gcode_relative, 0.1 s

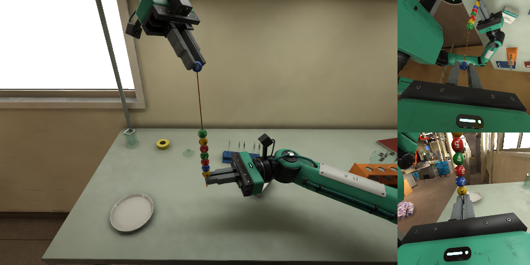R 472 -25 129, -18 98 -4, 98 18 4, 4. L 511 12 408, -52 -49 -70, 78 -61 -15, 19. Base. Head 1 35. Camera 143 0 501, 82 1 -57, 1 -100 0

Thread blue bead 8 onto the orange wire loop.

T1 G91 G1 X0.0 Y0.0 Z0.0 A0.0 B0.0 C0.0 S0.0
T2 G91 G1 X-1.7 Y-1.0 Z-7.9 A0.0 B0.0 C0.0 S15.9
